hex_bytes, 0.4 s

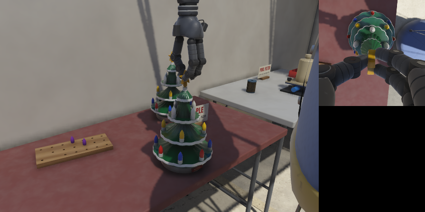R 87 193 774, 1 100 0, 58 -1 -82, 7, tips 0 -16 176, 15 13 178, -15 13 177. Base. Camera 1268, 0 37 93, 100 0 0

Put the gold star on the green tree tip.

8007F6830800800800FFF80079182C80084F81B80085B821800800800
